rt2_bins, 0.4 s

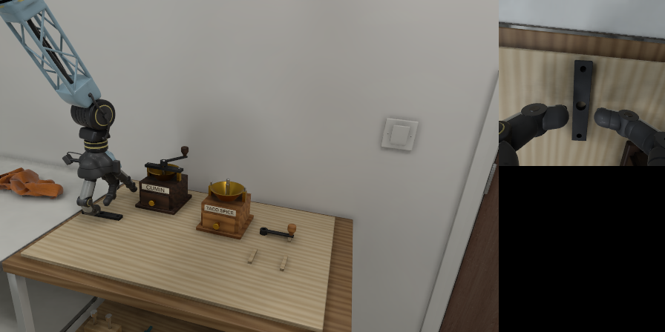R 643 321 38, 0 -1 -100, 91 41 -1, 28, tips 0 -27 158, 30 123 158, 0 24 160, -30 125 157. Camera 142 -557 550, 76 55 -36, 61 -79 6

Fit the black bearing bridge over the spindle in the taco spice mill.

0 128 127 118 128 128 128 208 128 128 128 128 128 128 128 128 128 128 128 128
